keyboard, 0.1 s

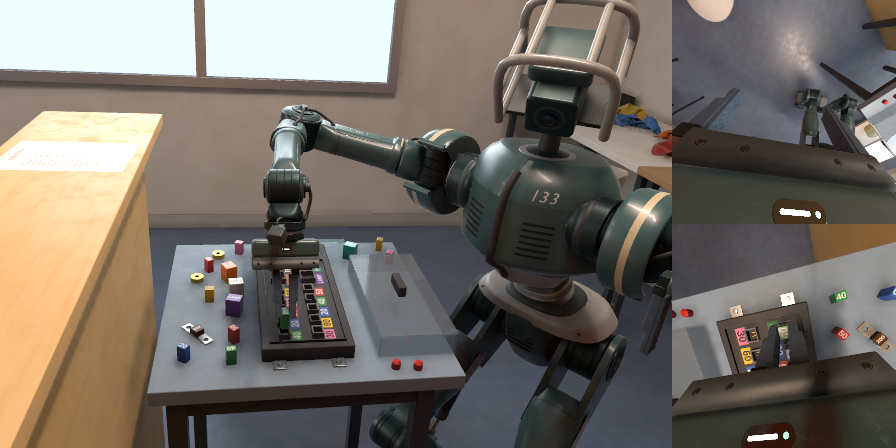R -51 540 832, 6 93 -37, -99 0 -16, 13. L 411 359 483, 0 100 0, -66 0 75, 110. Base. Camera 620, 3 41 91, 100 -6 0

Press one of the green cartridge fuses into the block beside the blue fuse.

R> x13
